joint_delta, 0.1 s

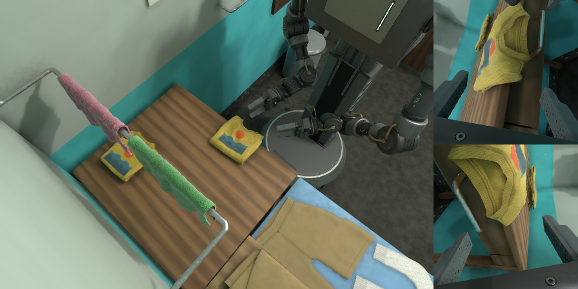R joints -15 6 -55 84 70 1 -79, 357 -172 785, 93 -26 -25, 26 2 97, 89. L joints 21 15 -119 78 69 -12 -42, 348 -14 784, 77 -61 -19, -26 -2 -97, 90. Torso joints 850. Base. Camera 957 272 1882, -30 -35 -89, -73 68 -2

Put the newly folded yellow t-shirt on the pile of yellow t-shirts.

R496477528449488547530500 L489488501451505527514500
